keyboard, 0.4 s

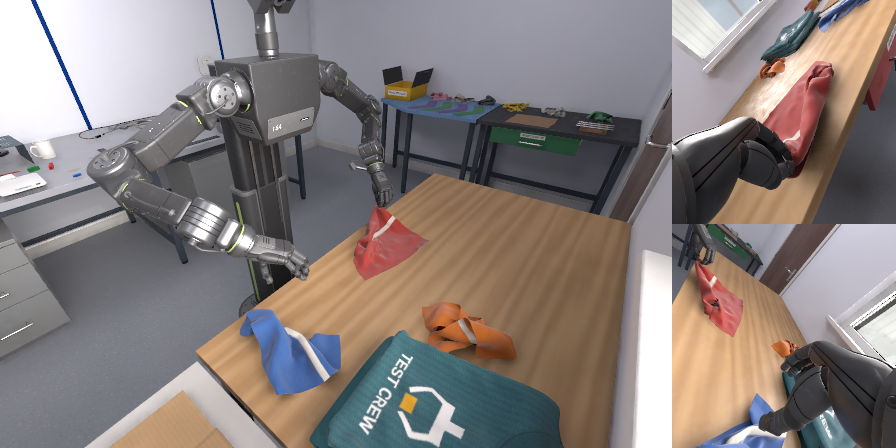R -118 449 508, 17 98 3, 97 -17 18, 60, tips 12 3 104, 18 75 105, 3 75 105, -11 76 102, -22 74 92. L 144 572 1016, 2 100 -4, -40 4 92, 0, tips 14 -37 102, 17 -49 105, 4 -47 103, -10 -44 103, -23 -46 92. Base. Camera 1412, -1 54 84, 100 3 0

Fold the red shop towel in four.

L> a13 f9 w10 i1 e1 j1
